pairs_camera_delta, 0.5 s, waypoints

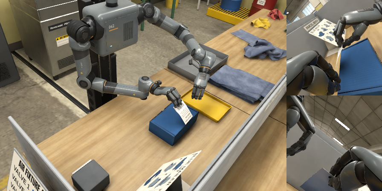R 183 42 1210, 60 80 -3, 46 -37 -81, 0, tips 16 41 123, 24 53 124, 6 54 125, -13 50 120. L 286 4 1287, -14 86 49, 29 -44 85, 0, tips 17 -40 123, 24 -52 125, 6 -50 124, -13 -52 121. Base. Camera 1804, 5 -76 -65

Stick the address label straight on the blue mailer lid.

R: position x=-30 y=+21 z=+49 rotation rx=+0.0 ry=-0.1 rz=-0.1 thumb thumb_x=+1 thumb_y=+9 thumb_z=-3 index index_x=-1 index_y=-7 index_z=-3 middle middle_x=+0 middle_y=-5 middle_z=-2 ring ring_x=+0 ring_y=+0 ring_z=+0 | L: position x=-2 y=+7 z=-7 rotation rx=-0.9 ry=+2.4 rz=+0.8 grip=+1 thumb thumb_x=+0 thumb_y=-3 thumb_z=-1 index index_x=+0 index_y=+2 index_z=-1 middle middle_x=+0 middle_y=+0 middle_z=-1 ring ring_x=-1 ring_y=-1 ring_z=+0 | base forward=+0 left=+0 turn_left=+0.0
